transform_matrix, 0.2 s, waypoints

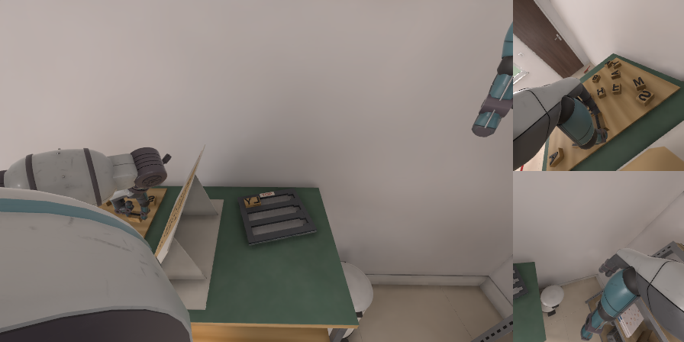R 596 76 1376, 0 0 -100, 100 0 0, 119, tips 21 -14 152, 30 130 154, 6 130 155. L 206 733 915, -1 2 -100, 65 -76 -2, 19, tips 21 -30 153, 23 -84 154, 9 -54 84. Base. Camera 150 65 1497, 53 60 -60, 75 -66 0
right matrix: 0.000 1.000 0.003 0.596 1.000 0.000 -0.002 0.076 -0.002 0.003 -1.000 1.376; gripper: 0.119; thumb: 0.021 -0.014 0.152; index: 0.030 0.130 0.154; middle: 0.006 0.130 0.155
left matrix: 0.764 0.645 -0.008 0.206 0.645 -0.763 0.024 0.733 0.009 -0.023 -1.000 0.915; gripper: 0.019; thumb: 0.021 -0.030 0.153; index: 0.023 -0.084 0.154; middle: 0.009 -0.054 0.084
base: 0.000 0.000 0.000

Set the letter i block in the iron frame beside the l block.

right matrix: 0.001 1.000 0.000 0.596 1.000 -0.001 0.000 0.075 0.000 0.000 -1.000 1.374
left matrix: 0.883 0.470 -0.010 0.281 0.470 -0.882 0.026 0.726 0.003 -0.028 -1.000 1.017; gripper: 0.005; thumb: 0.023 -0.047 0.149; index: 0.025 -0.068 0.150; middle: 0.009 -0.055 0.079
